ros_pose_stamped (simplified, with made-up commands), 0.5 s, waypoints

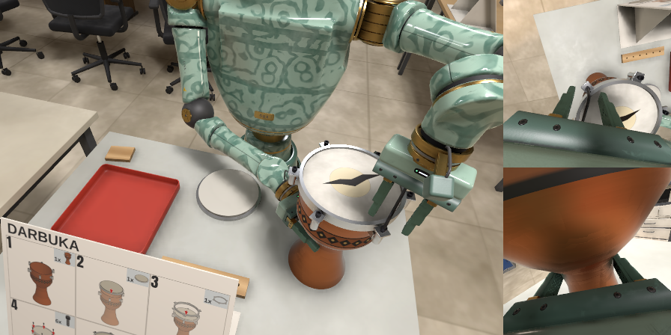R 483 224 129, 63 77 -11, 77 -64 -1, 82. L 566 279 340, 12 -6 -99, -41 -91 0, 44. Base. Camera 894 113 732, -68 -13 -72, -24 97 5
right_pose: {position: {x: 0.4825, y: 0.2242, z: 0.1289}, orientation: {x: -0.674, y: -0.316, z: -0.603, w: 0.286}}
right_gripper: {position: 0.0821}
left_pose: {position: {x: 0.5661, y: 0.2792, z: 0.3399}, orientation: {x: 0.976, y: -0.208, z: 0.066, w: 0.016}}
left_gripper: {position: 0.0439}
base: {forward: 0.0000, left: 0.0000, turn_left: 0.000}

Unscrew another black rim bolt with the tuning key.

right_pose: {position: {x: 0.4828, y: 0.2243, z: 0.1290}, orientation: {x: -0.671, y: -0.316, z: -0.606, w: 0.287}}
right_gripper: {position: 0.0720}
left_pose: {position: {x: 0.5658, y: 0.2792, z: 0.3395}, orientation: {x: 0.979, y: -0.191, z: 0.065, w: 0.016}}
left_gripper: {position: 0.0000}
base: {forward: 0.0002, left: -0.0001, turn_left: 0.000}
